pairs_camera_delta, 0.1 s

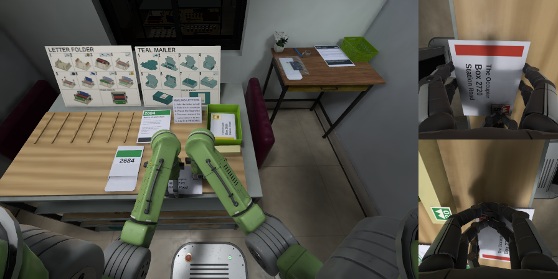R -35 128 736, -4 45 89, 0 89 -45, 0, tips 19 -6 146, 18 7 146, -18 6 146, -18 -7 146. L -144 161 733, -7 57 82, 0 -82 58, 115, tips 18 66 147, 18 -65 147, -18 -65 147, -18 66 147. Base. Head 0 55. Camera 726, 0 -57 -82

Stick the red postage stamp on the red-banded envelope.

R: position x=+0 y=+3 z=+1 rotation rx=-10.0 ry=+0.4 rz=-0.9 grip=+1 thumb thumb_x=+0 thumb_y=+2 thumb_z=-1 index index_x=+0 index_y=-3 index_z=-2 middle middle_x=+0 middle_y=-3 middle_z=-1 ring ring_x=+0 ring_y=+4 ring_z=-2 | L: position x=+0 y=+0 z=+0 grip=-15 thumb thumb_x=+0 thumb_y=-13 thumb_z=+2 index index_x=+0 index_y=+25 index_z=+3 middle middle_x=+0 middle_y=+24 middle_z=+3 ring ring_x=+0 ring_y=-26 ring_z=+3 | base forward=+0 left=+0 turn_left=+0.0
